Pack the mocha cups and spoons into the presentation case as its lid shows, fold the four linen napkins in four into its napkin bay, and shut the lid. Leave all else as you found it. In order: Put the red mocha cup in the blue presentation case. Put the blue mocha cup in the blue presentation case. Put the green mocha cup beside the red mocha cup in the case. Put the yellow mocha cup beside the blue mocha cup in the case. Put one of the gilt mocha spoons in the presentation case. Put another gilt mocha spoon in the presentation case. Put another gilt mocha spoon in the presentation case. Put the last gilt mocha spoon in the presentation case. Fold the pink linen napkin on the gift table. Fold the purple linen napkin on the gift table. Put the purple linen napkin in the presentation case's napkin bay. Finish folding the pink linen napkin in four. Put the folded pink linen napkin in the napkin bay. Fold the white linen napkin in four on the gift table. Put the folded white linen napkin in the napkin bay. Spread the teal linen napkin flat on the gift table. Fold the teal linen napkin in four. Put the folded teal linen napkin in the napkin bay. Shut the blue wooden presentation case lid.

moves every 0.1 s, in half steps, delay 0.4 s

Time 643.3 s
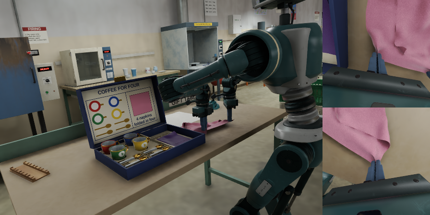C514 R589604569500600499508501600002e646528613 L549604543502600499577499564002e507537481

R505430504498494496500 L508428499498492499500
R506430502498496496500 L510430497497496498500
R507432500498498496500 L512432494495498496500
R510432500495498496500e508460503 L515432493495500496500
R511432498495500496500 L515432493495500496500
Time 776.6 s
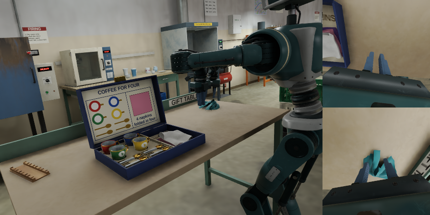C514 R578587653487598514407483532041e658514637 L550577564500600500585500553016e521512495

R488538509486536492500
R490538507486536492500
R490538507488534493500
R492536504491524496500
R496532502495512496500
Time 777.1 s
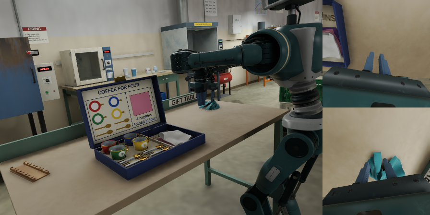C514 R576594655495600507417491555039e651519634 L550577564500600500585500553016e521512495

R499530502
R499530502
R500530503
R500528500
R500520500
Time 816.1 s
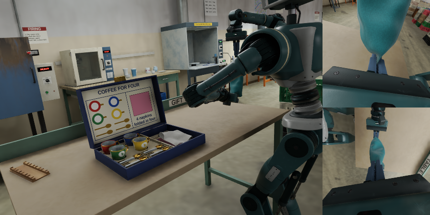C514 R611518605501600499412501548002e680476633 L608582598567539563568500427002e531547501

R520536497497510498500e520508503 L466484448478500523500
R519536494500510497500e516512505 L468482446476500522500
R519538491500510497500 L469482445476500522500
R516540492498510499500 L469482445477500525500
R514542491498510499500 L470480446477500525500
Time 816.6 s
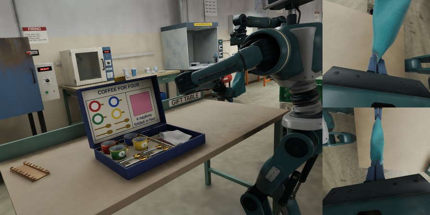C514 R619525606503600497417504555002e687479634 L596579585556564553568500427002e524533494

R514546488498510499500 L475478447476500522500
R510548483497508498500 L478474449476502522500
R509550482498508496500 L480472453475502524500
R508552479500510497500 L483470455477500525500
R505552476498510499500e489510504 L486468455478500523500e500454520
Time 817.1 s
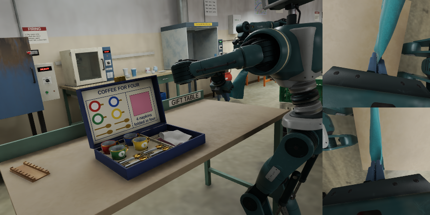C514 R624537604504600495423506563002e691484636 L587574569537585536569501427002e521519489

R503550475498510499500 L489468457476500522500e503454527
R503546475500508497500 L491470461477500521500e503458527
R501536481498506499500 L494478471484500515500
R501522488498504499500 L496484482490502510500
R500510493 L499492492
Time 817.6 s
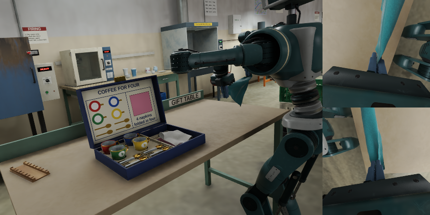C514 R626549599506600494428509569002e689487637 L582567558520596519569501427002e520510492

R500502497500502500500 L500498497499500502500
R500500500
hold
hold
hold
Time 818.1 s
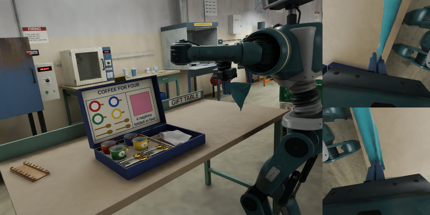C514 R626557594507599492432511572002e685490638 L580562551507599507568500427002e521503496

hold
R499506502 L500504500
R499512502 L499508502
R498522503 L498516503
R496530505 L494524505
R491536508 L490528507
R489534512 L487528510
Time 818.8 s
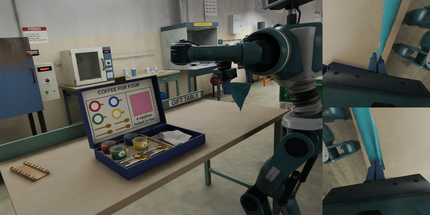C514 R626558594507599492432510573002e685490638 L580562551507599507568500427002e521504496

R485532517 L485528514
R483530520502500501500 L483528517
R482528521 L480528520
R482528521 L480528520
R479526522 L479526522
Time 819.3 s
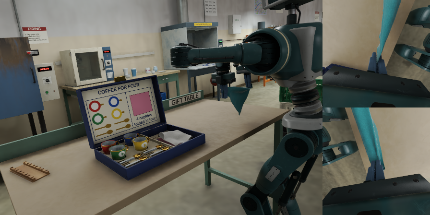C514 R625565596507599492432511573002e683494639 L579568553507599507568500427002e521507497

R479524522 L479526522
R478524523e483506500 L478524523
R478524523 L478524523
R479524525 L478524523
R479524525 L478524523
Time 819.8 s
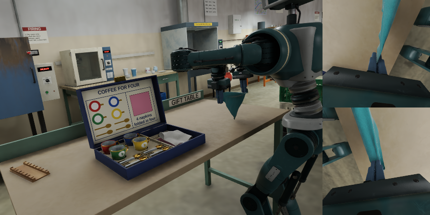C514 R620573602507599492432510573002e680498640 L574575558507599507568500427002e521511497

R478524523 L478524523
R479524522 L479524522
R479524522 L479524522
R479526522 L478524523
R479526525 L478524523
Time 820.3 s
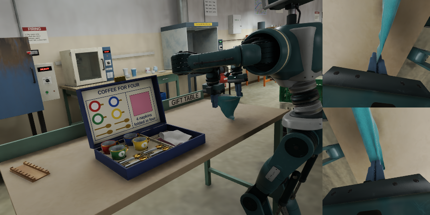C514 R614579608507599493432510573002e676501640 L568582564507599507568500427002e521514499

R479524525 L479524522e504502515
R478524523 L479524522e504502515
R478524523 L478524523e505508516
R479524522 L478524523500500500500e505512514
R479524522 L478524523
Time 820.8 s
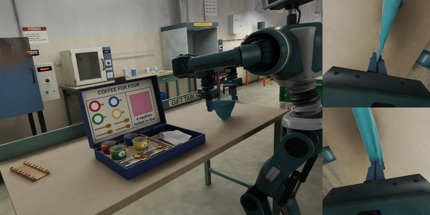C514 R608586614507599492432510573002e671505640 L562589570507599507568500427002e522518502

R479524525 L479524522
R479524525 L478522523
R478522523 L476522522
R478524523 L478524523
R478522523 L478524523
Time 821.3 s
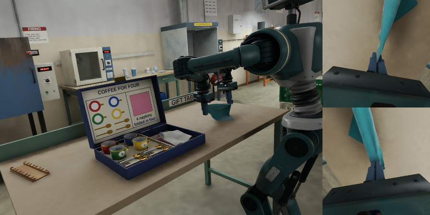C514 R602593620507599493432510573002e666508639 L557595577508599507568500427002e523520506

R478524523 L478522523
R478522523 L479522522
R482522521 L480520520
R485516517 L485514517
R490510510 L490510510
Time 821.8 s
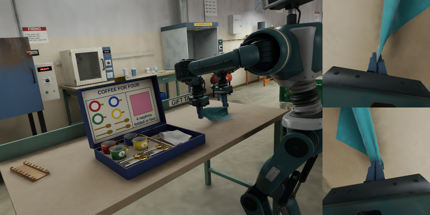C514 R597599626507599493432510573002e661513638 L551602583507600507568500427002e525523511

L496506505
R499500502
hold
hold
hold
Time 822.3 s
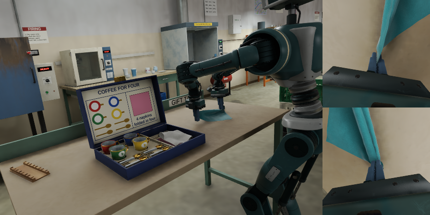C514 R592604631507599493432510572002e657517636 L546606587507599507568500427002e527526514

R500502500500500500533
R500506500
R500510500
R500510500
R500510500
hold
R500504500
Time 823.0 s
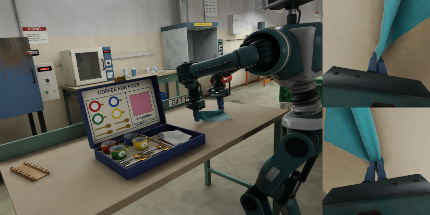C514 R592604631507600493432510573012e656517636 L546607588507600507568500427002e527526514

hold
hold
hold
hold
R503492500500498500511
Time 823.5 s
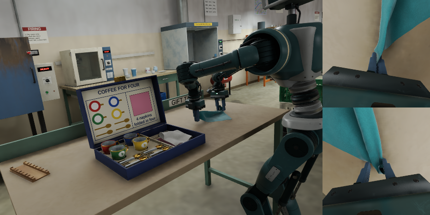C514 R592606631507600493432510573035e656518636 L546607588507600507568500427002e527526514

R503480500
R504464501503494502500
R507452500504490505500e516464509
R511448496504488505500
R511452488502488504500
R513464475503480502500 L499498502
R513478462503474502500
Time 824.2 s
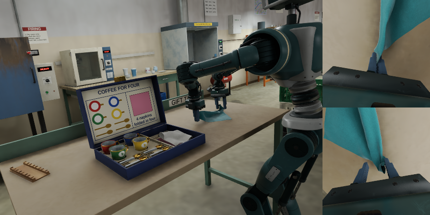C514 R593602631506600494430509571046e658516637 L546607588507599507568500427002e527526514

R514486451503470502500
R515492446502470504500
R516496445502470504500
R515502446503470502500
R511510448502470501500
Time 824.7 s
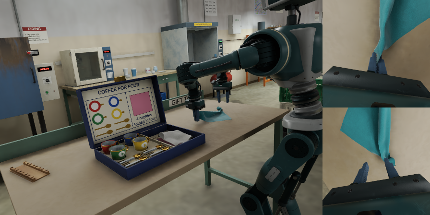C514 R596592626503600498419504559046e663508638 L546606588507600507568500427002e527526514

R508518449500468500500
R507526450500468500500
R506528452500468500500
R504528454498468499500
R505526459498472499500
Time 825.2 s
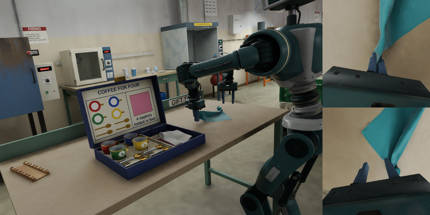C514 R599591612500600500406500535046e663507639 L546606588507599507568500427002e527526514

R504520468500478500500
R503512480500486500500
R500504490
R500502497500498500500
hold
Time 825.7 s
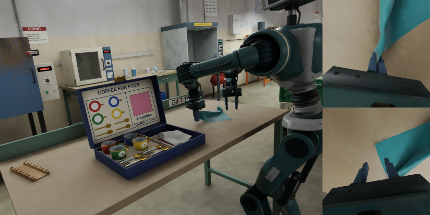C514 R601598600500600500400500506046e658511637 L546606588507600507568500427002e527526514

hold
R496502499
R489504494500498500500
R478510489500496500500e473500490
R471514486500494500500e468508486
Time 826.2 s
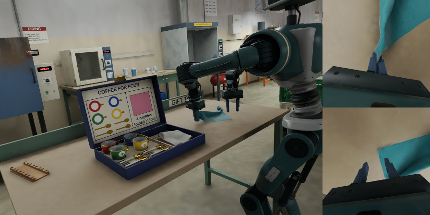C514 R601600597500600500400500500046e656512636 L546606588507600507568500427002e527526514

R467516483500492500500e465512484
R467518483500492500500
R473520485500494500500
R478518489500496500500
R488520493
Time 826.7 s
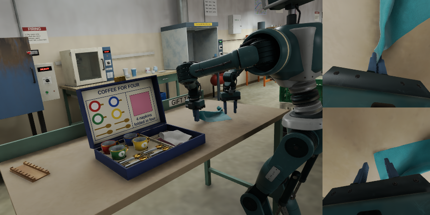C514 R596602594500600500400500496046e651513635 L546606588507599507568500427002e527526514

R494520498
R500518500
R500516500
R500512500
R500508500
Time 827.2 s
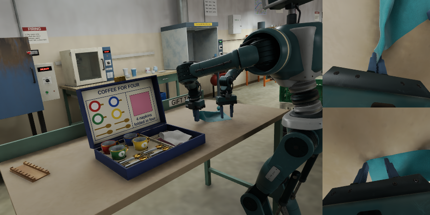C514 R591607592501600500400501492046e644516631 L546606588507600507568500427002e527526514

hold
hold
R500506500500500500490
R500506500500500500490
R503506500500500500490
R503506500500500500490
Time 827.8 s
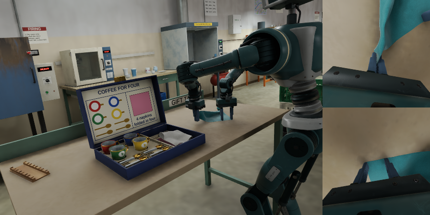C514 R591610592500600500400500492046e644519630 L546606588507600507568500427002e527526514

R502506501500500500490
hold
hold
hold
R502506501500500500490
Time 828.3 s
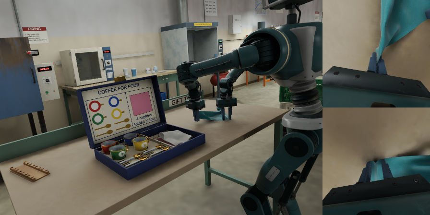C514 R591610591500600500400500492026e644519630 L546606588507600507568500427002e527526514

R502506501500500500490
R503506500500500500493
R503506500500500500494
hold
hold
hold
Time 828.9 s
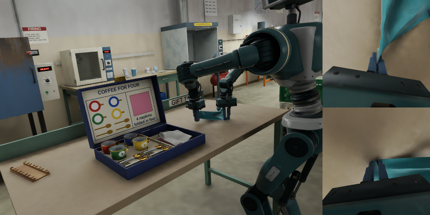C514 R590610592500600500400500492012e644519630 L546606588507599507568500427002e527526515

hold
R503506500500500497500
hold
hold
hold
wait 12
